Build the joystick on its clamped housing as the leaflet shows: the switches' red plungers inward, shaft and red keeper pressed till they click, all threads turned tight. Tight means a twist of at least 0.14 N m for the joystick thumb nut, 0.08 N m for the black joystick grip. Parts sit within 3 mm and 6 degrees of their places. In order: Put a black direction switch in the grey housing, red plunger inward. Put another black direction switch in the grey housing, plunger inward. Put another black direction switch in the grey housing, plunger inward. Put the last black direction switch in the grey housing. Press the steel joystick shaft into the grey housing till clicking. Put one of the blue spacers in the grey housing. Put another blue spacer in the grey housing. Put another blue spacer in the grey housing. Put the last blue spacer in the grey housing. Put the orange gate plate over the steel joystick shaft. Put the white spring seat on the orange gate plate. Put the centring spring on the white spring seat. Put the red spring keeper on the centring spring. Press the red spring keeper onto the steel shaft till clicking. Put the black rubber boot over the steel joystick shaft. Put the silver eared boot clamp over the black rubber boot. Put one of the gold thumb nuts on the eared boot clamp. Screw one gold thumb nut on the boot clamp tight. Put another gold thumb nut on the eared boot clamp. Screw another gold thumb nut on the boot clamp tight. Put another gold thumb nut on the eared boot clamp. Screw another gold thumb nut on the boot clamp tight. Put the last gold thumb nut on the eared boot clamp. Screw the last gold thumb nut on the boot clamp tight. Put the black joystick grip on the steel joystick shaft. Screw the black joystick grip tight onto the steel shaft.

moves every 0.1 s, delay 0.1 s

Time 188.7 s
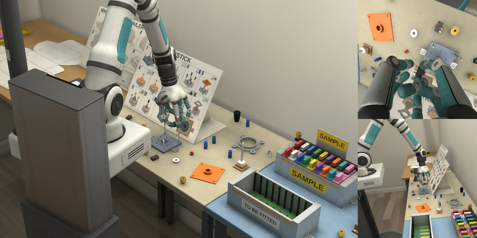C531 R495779710517597484486519597029t500474647i520493647m488483593r488517647l475492646e463634668

R492519500500503500500
R499514499
R501506498
R500501499
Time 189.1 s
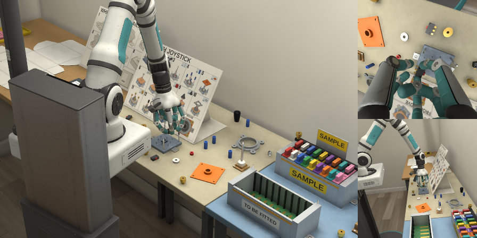C531 R493786710517597483489519597029t500474647i520493647m488483593r488517647l475492646e463637672

hold
hold
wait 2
R501499498
hold
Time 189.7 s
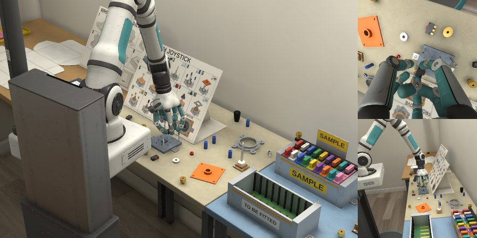C531 R493786710517597483489519597029t500474647i520493647m488483593r488517647l475492646e463637672

R501499498
hold
hold
hold
R499504499
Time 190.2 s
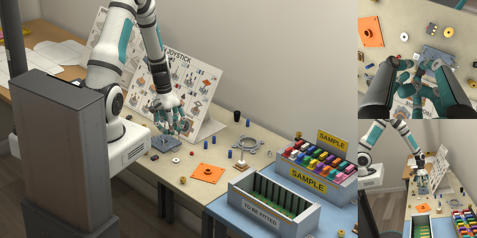C531 R493786710517597483488519597029t500474647i520493647m488483593r488517647l475492646e463637672

R499510499500499500500
R498513499
R498514499
R498513498
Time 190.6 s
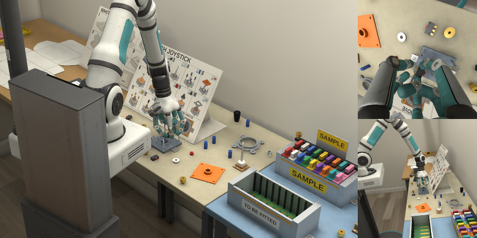C531 R492791710517597483488519597029t500474647i520493647m488483593r488517647l475492646e464641676

R499511498500499499500
R500506499
R500501499500500500500
hold
